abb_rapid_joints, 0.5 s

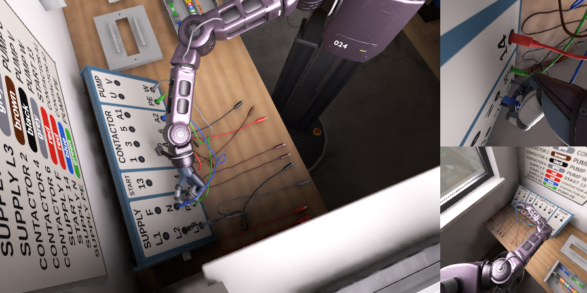R joints 65 56 -86 68 147 -21 164, 654 -301 128, 99 7 -11, -13 74 -66, 1, tips 14 29 91, 15 48 93, 5 38 52, -8 36 47, -18 35 43. Torso joints 744. Base. Camera 750 -200 958, -33 -7 -94, -32 95 4
MoveAbsJ [64.7,55.5,-86.3,67.5,147.5,-21.5,164.5], vmax, fine, tool0;
g_MoveTo 1.1;
Set_thumb [13.5,29.3,90.8];
Set_index [15.3,47.9,92.6];
Set_middle [5.1,38.3,52.1];
Set_ring [-8.4,36.2,46.5];
Set_little [-18.2,35.1,42.7];
Set_torso [744.5];
Set_base [0.0,0.0,0.0];

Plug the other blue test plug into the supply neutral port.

MoveAbsJ [64.5,55.3,-86.0,66.9,147.6,-21.8,164.2], vmax, fine, tool0;
g_MoveTo 0.0;
Set_thumb [16.5,46.5,80.7];
Set_index [19.3,30.2,80.5];
Set_middle [5.1,38.4,51.8];
Set_ring [-8.5,35.6,46.8];
Set_little [-17.7,34.3,42.6];
